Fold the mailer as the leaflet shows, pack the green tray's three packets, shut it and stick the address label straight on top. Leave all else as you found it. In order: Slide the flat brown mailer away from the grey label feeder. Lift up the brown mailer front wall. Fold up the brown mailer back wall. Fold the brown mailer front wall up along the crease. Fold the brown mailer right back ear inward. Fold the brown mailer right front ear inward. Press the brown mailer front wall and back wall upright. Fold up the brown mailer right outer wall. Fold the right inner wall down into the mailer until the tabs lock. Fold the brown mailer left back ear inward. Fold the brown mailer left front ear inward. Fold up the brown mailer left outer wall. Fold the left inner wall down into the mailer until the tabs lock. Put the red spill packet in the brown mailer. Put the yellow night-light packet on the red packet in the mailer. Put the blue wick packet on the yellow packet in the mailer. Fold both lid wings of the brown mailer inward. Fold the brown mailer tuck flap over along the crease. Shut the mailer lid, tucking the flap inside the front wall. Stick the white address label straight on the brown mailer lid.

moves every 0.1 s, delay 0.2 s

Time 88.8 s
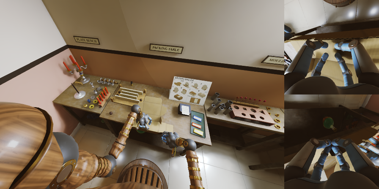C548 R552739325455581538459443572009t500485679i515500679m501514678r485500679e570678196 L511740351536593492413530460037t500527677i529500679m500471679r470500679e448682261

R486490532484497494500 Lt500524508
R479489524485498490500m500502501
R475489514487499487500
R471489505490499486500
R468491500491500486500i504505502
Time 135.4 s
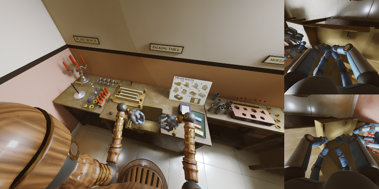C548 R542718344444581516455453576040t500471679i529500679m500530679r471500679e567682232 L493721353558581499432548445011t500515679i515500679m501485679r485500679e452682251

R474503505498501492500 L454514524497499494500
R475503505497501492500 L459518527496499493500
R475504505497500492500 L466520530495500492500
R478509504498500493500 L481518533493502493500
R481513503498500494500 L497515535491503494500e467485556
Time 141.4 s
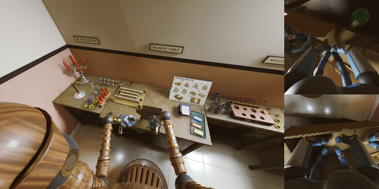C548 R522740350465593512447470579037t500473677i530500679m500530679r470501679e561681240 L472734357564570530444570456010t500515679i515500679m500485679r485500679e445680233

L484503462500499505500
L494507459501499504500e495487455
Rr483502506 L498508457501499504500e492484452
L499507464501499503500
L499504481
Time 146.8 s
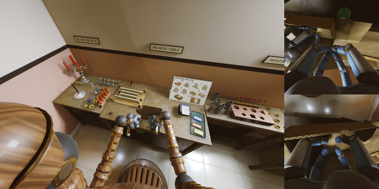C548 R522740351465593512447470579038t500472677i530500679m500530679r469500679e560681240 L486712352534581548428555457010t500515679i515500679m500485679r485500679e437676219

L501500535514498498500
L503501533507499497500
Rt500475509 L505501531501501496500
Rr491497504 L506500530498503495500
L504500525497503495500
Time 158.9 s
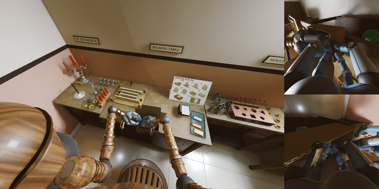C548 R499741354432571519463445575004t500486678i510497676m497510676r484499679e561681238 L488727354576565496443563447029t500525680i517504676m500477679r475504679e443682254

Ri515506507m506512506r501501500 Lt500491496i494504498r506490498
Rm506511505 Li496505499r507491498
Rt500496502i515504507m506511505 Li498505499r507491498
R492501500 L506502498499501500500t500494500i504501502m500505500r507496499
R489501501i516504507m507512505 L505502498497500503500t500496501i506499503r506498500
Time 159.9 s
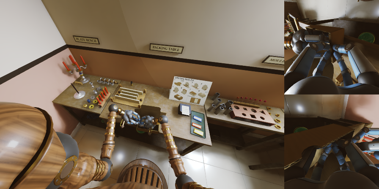C548 R496741354432571519463444574008t500487678i514500679m500515679r486500679e560681238 L487727354570571492439554442014t500518678i517500677m500485676r480502679e444682256

Rt500493504 L504507496t500496498i497501498
Ri515503506 L505510496
Rt500492504 L505512497
Rt500492504 L505515497
L505518496
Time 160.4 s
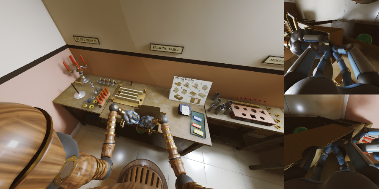C548 R496741354432571519463444574008t500487678i514499679m500515679r486500679e561681238 L487728355570571491439554442010t500515677i516497677m502485677r483502677e444682257

Rt500491504 L506517496
Ri514505506m505510504 L506515496
Rt500490505 L506512496
Ri514506506 L506507496
Rt500489505 L506502495
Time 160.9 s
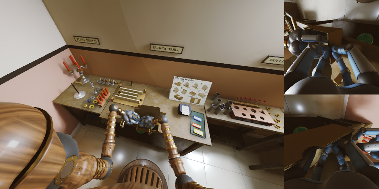C548 R496741355432571519463444574008t500487678i515499679m500515679r486500679e560681239 L487730356571570491439555442011t500514676i518495677m505484677r486502675e444682258

L506497496
Rt500488505i514507505 L506496496
L505497496
Ri514508505
Rt500488506m504510504
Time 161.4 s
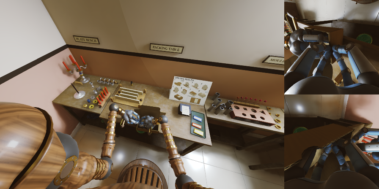C549 R496741354432571519463444574008t500487678i515498679m501515679r486500679e561681238 L487728354570571491438553442011t500517678i516498677m501486677r484505677e444682256

Rt500487506i514509505
R499501504 L509499501500501499500
R506502511500501500500i514510505 L515499509500502499500
R511502516500502500500t500486506 L520499515499502498500
R512502518500503500500i513510506 L522500517499502498500
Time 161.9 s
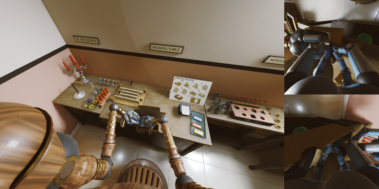C548 R497741355432571519463444574009t500487678i515498679m501515679r486500679e560681240 L488728355569572491437553443011t500517678i515499677m501487677r484505677e445682259

R511501518 L522500516500502499500
R511501517500502500500m503509503 L521500515500502499500
R511502517500503500500t500486506i513511505m503509504e490497515 L521500516500502499500
R512502518500503499500 L522500516500502499500
R511502518500503499500t500486506 L522500516500502499500
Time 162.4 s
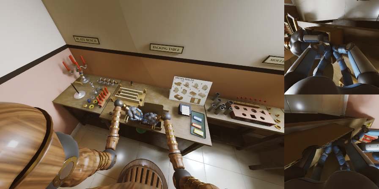C548 R506741365432570522467444576010t500486678i515499679m501516679r486500679e557680246 L496728365569571487435553445011t500517678i515499676m501487676r484505677e448680271

R512502518i512511504m502508503 L522500516500502498500
R507502514500502499500 L518500512
R501502507m502507503
L506500498500500499500
Ri511511504
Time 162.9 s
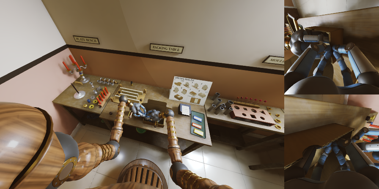C549 R513741373433570524470444577010t500486678i516499679m501516679r486500679e555678252 L504728374569571485433553448011t500517678i515499676m500487676r484505677e451678280

Rm501506503
R498496500500499497500t500480506i517512504m501513503r494500500 L501498498501499496500t500498499i499501500m500500499r502496499
R504486499499497491500t500472505i525512503m501520502r488500500 L494494499504497490500t500505500i506501501m500492501r495496500
R509475498498497487500t500469503i530510502m501524501r486500500 L486486501506497490500t500512501i515501503m500484503r487496502
R513466496498498485500t500478500i525506501m500512499 L480478502505499496500t500514501i516500502m500483503r485496502
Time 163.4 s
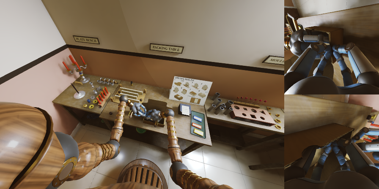C549 R514739373435573524467445577022t500479680i519503679m501521680r483500678e554678252 L503727374571569487435556449012t500518678i515499676m500487676r484505677e450679278

R519467494498496485500t500502497i505495499m499499498 L483476501506503503500r489498502
R525476492499492485500t500514498i490491499m499493499 L490482499509505509500i506500501
R530485491500489485500t500514498i486491498m499493499 L496488498510507512500t500501500
R531489490501487486500t500508499 L499490496511508512500
R531490490501486487500 L500491496511508512500
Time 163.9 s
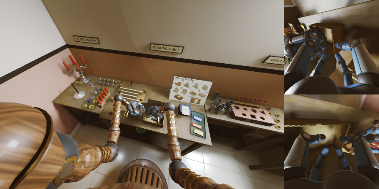C549 R525726370455588517446458573048t500465680i537504680m501533679r471500679e554678255 L496717375568573494432561460044t500532679i531500679m500469679r469500679e449679276

R530491490501486487500 L500493495511507512500
R530491490501486486500 L501493495512507512500
R531491489501486486500 L501493495512508513500
R531492489501487487500 L501494495511508513500
R531492490502487487500 L501494495511507512500
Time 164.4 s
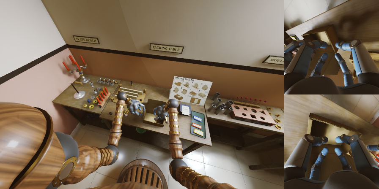C549 R541722365474596511420472554040t500470679i531501679m500530679r471500679e555677256 L495714373549587503414549483044t500532679i532500679m500469679r468500679e450680271

R531492489502486486500 L501493496511507512500
R533492489501487486500 L500492495512507512500
R535493489500493487500 L499489496512506512500
R540495490500503490500 L498486498513504512500
R539497492500512494500 L495482502510500508500
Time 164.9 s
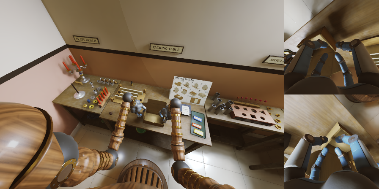C549 R560718360496599511405493532040t500470679i530501679m500530679r471500679e558679253 L494710372528594517404528504044t500532679i532500679m500469679r468500679e450681265

R534499494500517497500 L492476507504494500500
R529501496500518498500 L490476512499489493500
R527501497500518499500 L490481512495488489500
R527500497500519500500 L491484510494488487500
R527500496500519500500e498498508 L491484510494488487500
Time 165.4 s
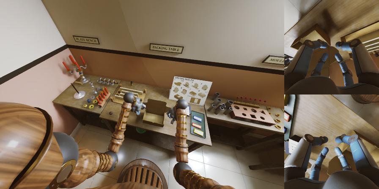C548 R579717358507599510416500554040t500470679i530501679m500530679r471500679e560679253 L490699376524593528403525497044t500532679i532500679m500469679r468500679e450681268

R527500496500519500500 L492483509494488487500
R527500496500518499500 L492484510493488488500
R528500496500518499500 L492484510494488488500
R527501497500519500500 L492484510494489488500
R527500497500519500500 L493487507495491490500
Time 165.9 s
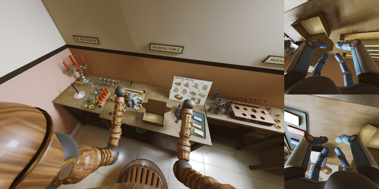C549 R595718356510599507441500581040t500470679i530501679m500530679r471500679e560678256 L486691382540589524416546472044t500532679i532500679m500469679r468500679e450680275

R527499497500518499500
R528500496500518499500
R528500496500519500500
R527500496500519500500
R527501496500518499500
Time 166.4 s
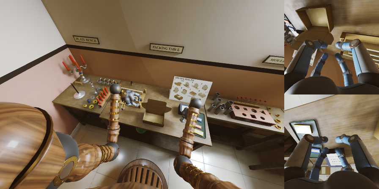C549 R610718355511599503473500596040t500470679i530501679m500530679r471500679e562676262 L484686384547585524425553461044t500532679i532500679m500469679r468500679e450679277

R527500497500518499500
R527500497500518499500
R528500497501519499500
R527501496501519500500 L500499499
R527503496500518500500
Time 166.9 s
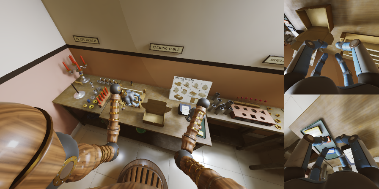C549 R625719354512599498509501600040t500470679i530501679m500530679r471500679e564673269 L484687384547585524425553461044t500532679i532500679m500469679r468500679e449679277

R527507497500518499500e505491519
R522517497500515499500
R512529498500508499500
R505527498500503499500
R501513498
